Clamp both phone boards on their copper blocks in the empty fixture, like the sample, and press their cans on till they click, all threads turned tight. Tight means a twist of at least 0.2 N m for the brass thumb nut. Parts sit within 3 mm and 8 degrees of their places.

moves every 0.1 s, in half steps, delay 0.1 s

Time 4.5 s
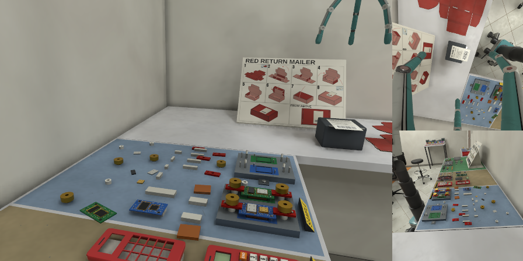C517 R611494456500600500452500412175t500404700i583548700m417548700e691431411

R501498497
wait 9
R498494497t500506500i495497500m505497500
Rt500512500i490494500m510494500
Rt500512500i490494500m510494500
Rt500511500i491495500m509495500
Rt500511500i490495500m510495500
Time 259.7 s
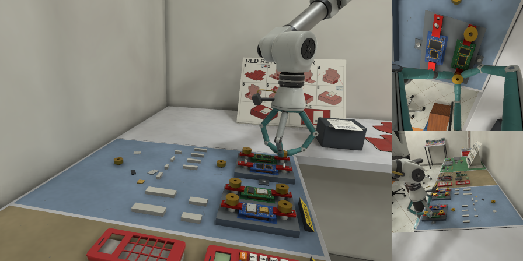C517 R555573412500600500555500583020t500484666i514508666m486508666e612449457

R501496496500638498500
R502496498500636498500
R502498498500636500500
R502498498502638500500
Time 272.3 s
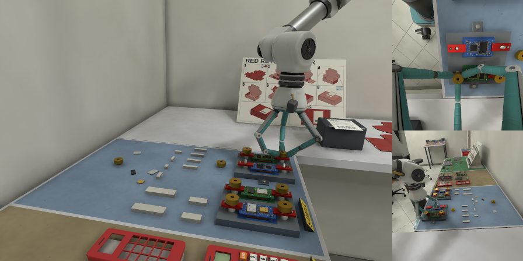C517 R555573412500600500435500576020t500484666i515508666m487508666e612448457

R502498498500636500500m504497497
R502498498500636500500i493498497m504497498
R502496498500636500500i494498497
R501496496500636500500
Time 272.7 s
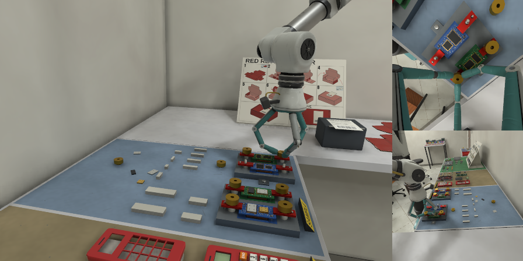C517 R555573412500600500517500599020t500484666i515508666m486508665e612449457

R501496496500636500500t500509495i487495493m510494494
R501498496500636500500t500517489i479490486m519489487
R502498498500638500500t500519487i476487483m523487484
R502496498500638500500m523487484
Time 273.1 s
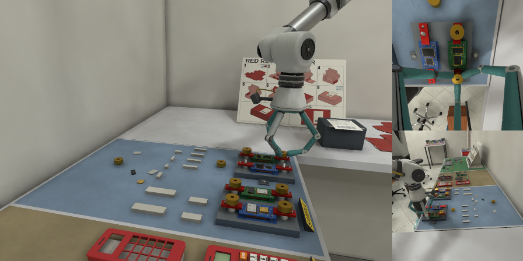C517 R555573412500600500581500558019t500485665i514509665m486508665e612449457

R501496496502638500500
R501496496502636500500t500518489
R501496496500636500500
R501496496500636500500t500515491i479488486m522489486
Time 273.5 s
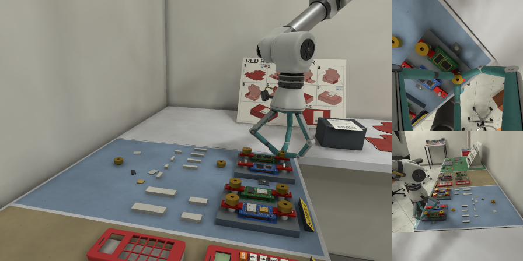C517 R555573412500600500599500484019t500485664i514508665m486508665e612449457

R501496496500636500500t500513493i481490488m519490488
R501496496502636500500t500511494i484491490m517492490
R502496498502636500500
R502496498502638500500i483492490
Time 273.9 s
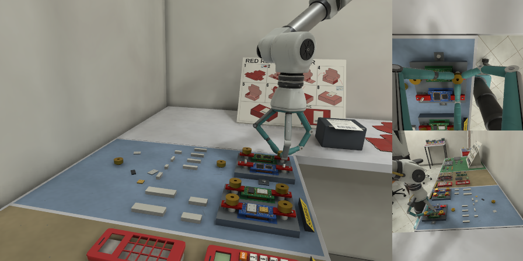C517 R555573412500600500559499419019t500485665i514508666m486508665e612449457

R502496498502624500500t500511494
R502496498502598500500t500513492i479492487m518488487
R502496498500564500500t500515491i475492485m520485485
R502496498500534500500t500517490i472492483m521483483
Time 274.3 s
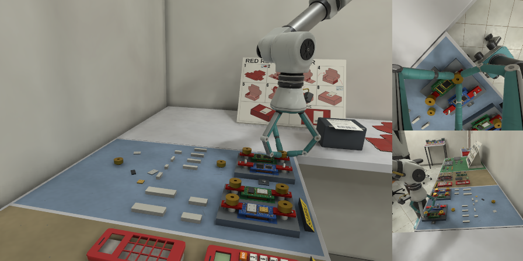C517 R555573412500600500497500400019t500485664i516505666m488511665e612449457

Rm521482483
Ri472493482
R502496498i471494482m521481483
hold
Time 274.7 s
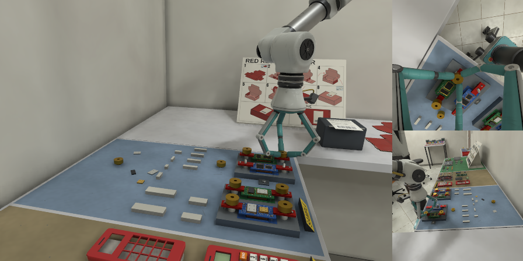C517 R555573412500600499488500401019t500486664i516505666m488512665e612449457

hold
hold
R502494498i471495482m520480483
hold
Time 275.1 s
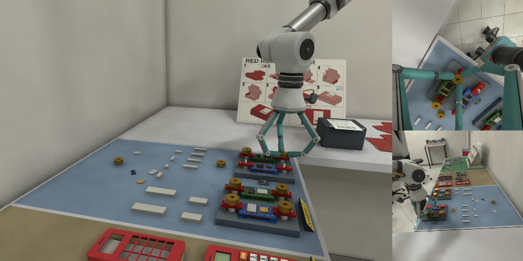C517 R555573412500600499488499401019t500486664i516505666m488511665e612449457

hold
R500494498502524500500t500516491i470495482m521480482
R500494498502546500500
R500494498502566500500
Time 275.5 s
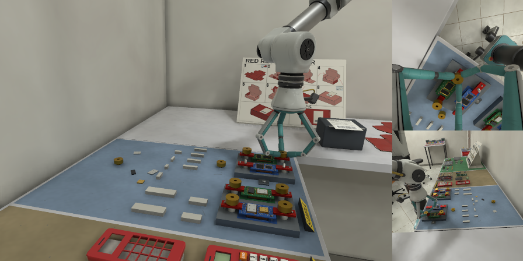C517 R555573412500600500478500402019t500486664i515506666m487511665e612449457

R502494498500572500500i470496481m521479481
R502494498500568500500
R502494498500560500500
R502494498502540500500t500516491i471495482m519477481
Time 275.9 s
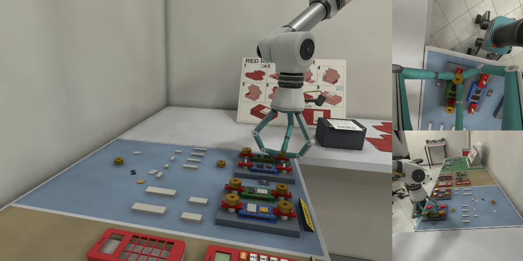C517 R555573412500600499444500417019t500486665i514508665m489512665e612449457

hold
hold
Rm518475481
hold
hold
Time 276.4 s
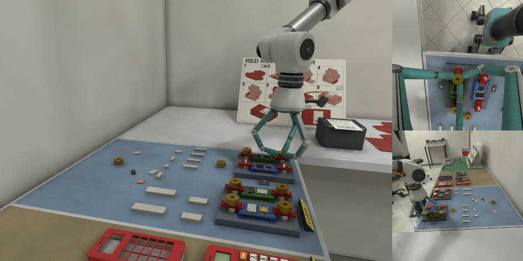C517 R555573412500600500437500422019t500485665i514508665m489512665e612449457

Rt500508496i485496493m511489492
Rt500501500i499500500m501500500
Rt500499500i501500500m499500500
Rt500498500i501501500m498500500
Rm498500499
Ri500501500m499500500
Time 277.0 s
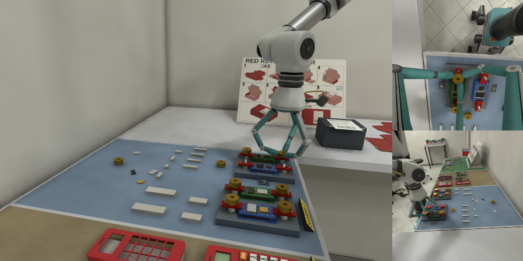C517 R555573412500600500437500423023t500483665i516509666m488513666e612449457

R502494498
R502490498i500500499
R493478497500496500500t500496500i504502500m496501500
R479464497500486500500t500495501i504502501m494500501
R452456497500468500500t500495501i504502501m494499501
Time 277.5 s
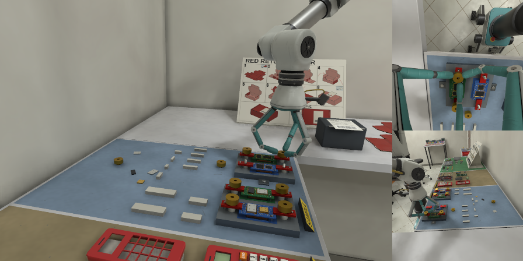C517 R555571413500600500437500422027t500481665i517511666m485514666e612447457

R423458495500448500500t500497501i502501501
R396468495500430500500t500498501m498499501
R382480496500420500500t500499501
R374490496500414500500
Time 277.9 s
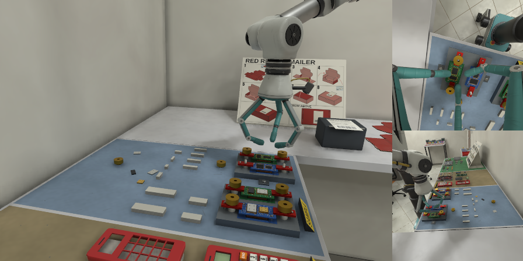C517 R542565412500600500463500407034t500476667i520512667m480512667e608459457

R374494496500414502500
R372496494500412502500
R373496494500412502500
R373498494500412502500
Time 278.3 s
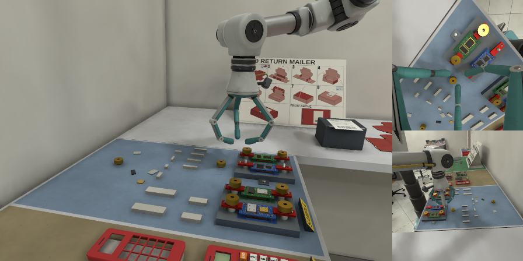C517 R523564412500600500505500400034t500476667i520512667m480512667e599474454

R374498496500414502500
R374498496500414502500
R374498496502414502500
R372496496502412502500
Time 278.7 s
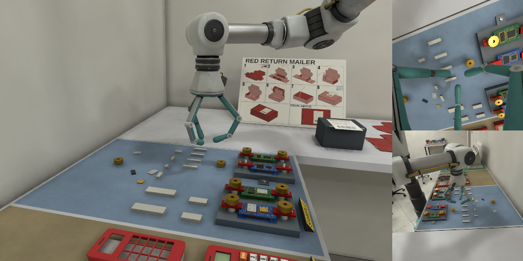C517 R502564412501600499552499415034t500476667i520512667m480512667e583486448

R374496496500412502500
R374496496500412502500
R374496496501414504500
R374496496501414504500
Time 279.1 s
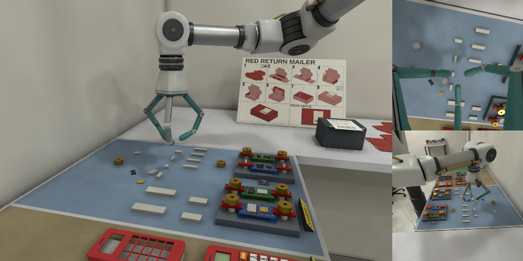C517 R481564412501600499587499450034t500476667i520512667m480512667e564490441

R374498496501414504500
R382504496500418502500
R395516497500426502500
R417532496501440504500
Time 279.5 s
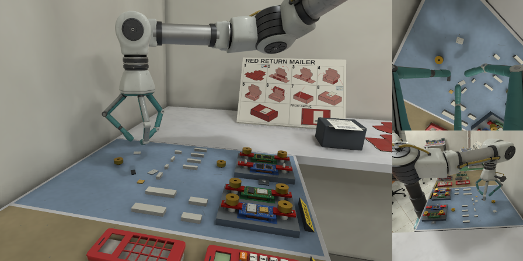C517 R457565411501600499600499502034t500476667i520512667m480512667e542487429

R442546497503458503500
R467548497503474503500
R484536500502486502500
R494520499500494502500
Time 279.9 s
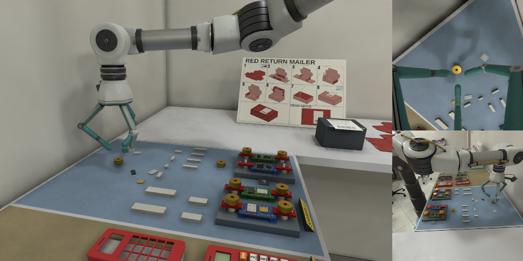C517 R447572411501600500596500526034t500476667i520512667m480512667e535488423

R500508498
hold
hold
R502498498
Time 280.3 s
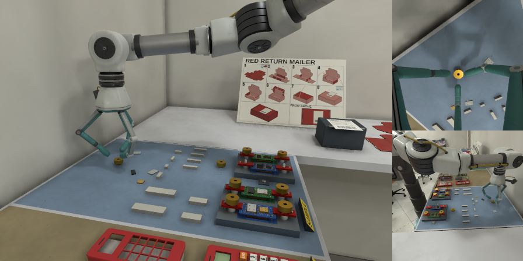C517 R447574411500600500596500528034t500476667i520512667m480512667e535488422

hold
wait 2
R502498498500496500500
R502498498500492500500
R502500498500482500500
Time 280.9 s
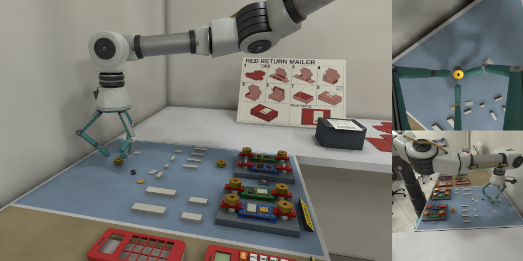C517 R447575411500600500596500530034t500476667i520512667m480512667e535488422

R502502500500474500500
R504506499500468500500
R502508500500466500500
R502512500500474502500
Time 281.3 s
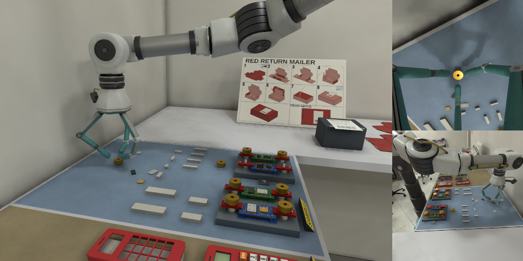C517 R447576411500600500591500542034t500476667i520512667m480512667e535488422

R502516500500482502500
R504520499
R504522499
hold
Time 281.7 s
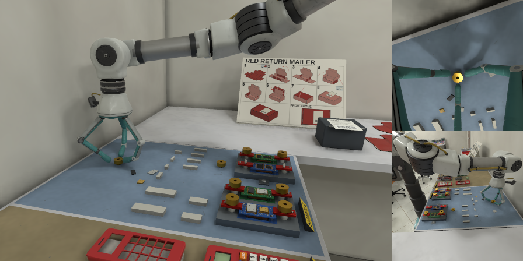C517 R447579412500600500586501552034t500476667i520512667m480512667e535489421

R502508498
hold
Rt500502500i498499500m502498500
Rt500505500i496497500m504497500
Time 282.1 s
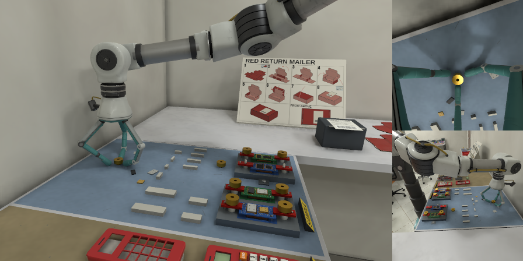C517 R447581412500600500586501552034t500476667i520512667m480512667e535490421

hold
Rt500505500i496497500m504497500
Rt500505500i496498500m504497500
Rt500505500i496498500m504498500
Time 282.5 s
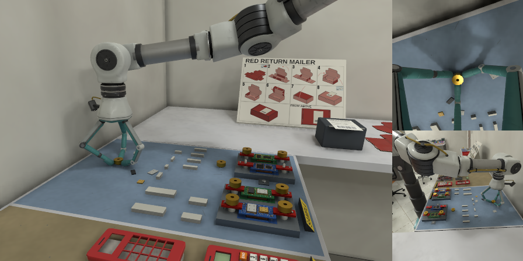C517 R447581412500600500586501551023t500482667i516509667m485509667e535490421

Rt500500499i499500500m501500500
Rt500502498i496498498m504498497
Rt500505497i494496496m507496496
Rt500506497i493496495m508495495
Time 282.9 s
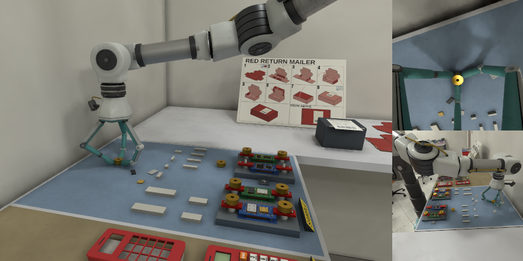C517 R447581412500600500586501551021t500483667i515508667m486508667e535490421

Ri493496496m507496496
R502492498
R502490498
R502484498i494497497
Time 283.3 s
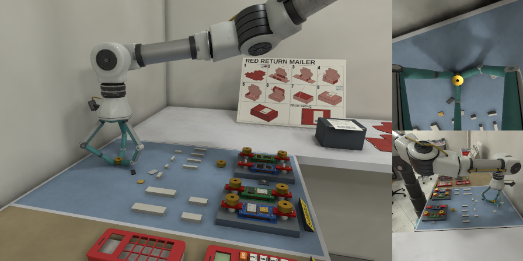C517 R447581412500600500586500551019t500484666i514508666m486508667e535490421

R502480498
R502474498
R502472498
R502472498
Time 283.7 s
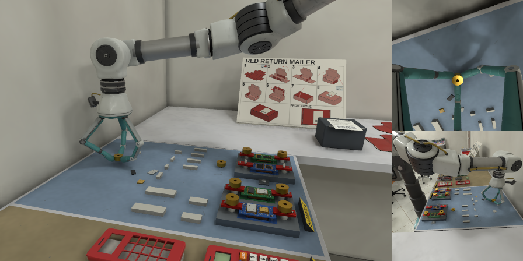C517 R447577412500600500586501551019t500484666i514508666m486508667e535489422

R502476498
R502482498
hold
hold
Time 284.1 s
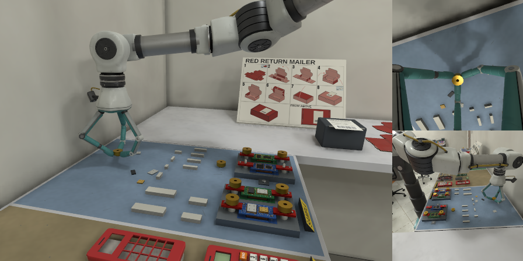C517 R447575412499600500586501551019t500484666i514508666m486508667e535488423

hold
R509494496500494500500
R519490494500484500500
R541482493500464500500
R561474490500444500500
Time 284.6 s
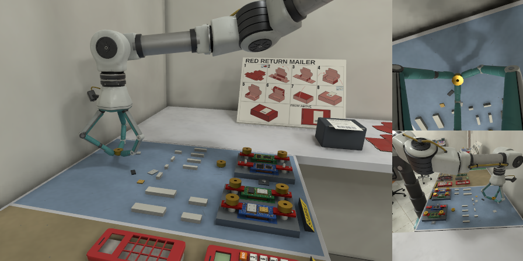C517 R448574411500600500583501556019t500484666i514508666m486508667e537487425

R577468488500428500500
R587466486500420500500
R593472485500416500500
R593480487500414498500
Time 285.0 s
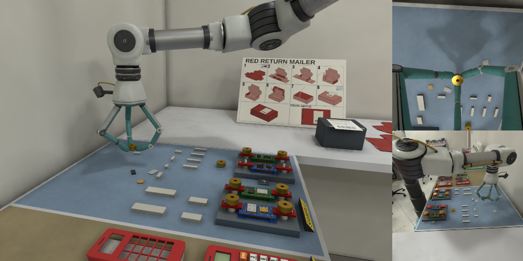C517 R458570410499600500560501580019t500484666i514508666m486508667e545486432

R593488487500414498500
R593494485500414498500
R593496485500414498500
R593496485500414500500
